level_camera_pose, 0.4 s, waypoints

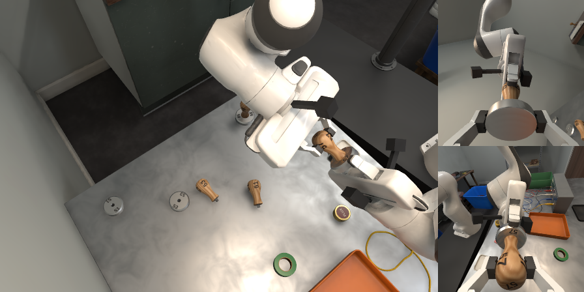R 191 513 291, 76 44 -48, -60 17 -78, 34. L 237 541 262, -76 -44 49, -18 85 49, 57. Camera 796, 0 88 48, 100 0 0
R548628323576544452440517422034 L559635315424456549482585549057

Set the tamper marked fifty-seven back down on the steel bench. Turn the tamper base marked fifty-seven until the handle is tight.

R548628323576544452435555448000 L559635316424457548441577476047
